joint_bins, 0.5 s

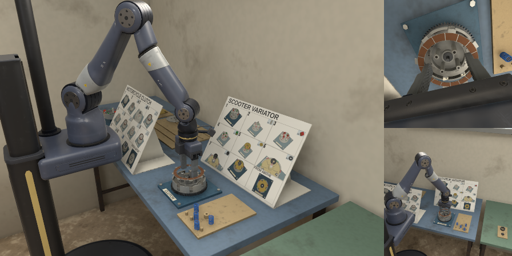R joints 50 47 98 0 35 -50, 327 -312 85, 0 1 -100, 0 -100 -1, 65. Torso joints 574. Base. Camera -159 -1182 639, 47 80 -37, 86 -51 -2

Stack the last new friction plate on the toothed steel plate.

128 136 127 128 121 128 160 128 128 128 128
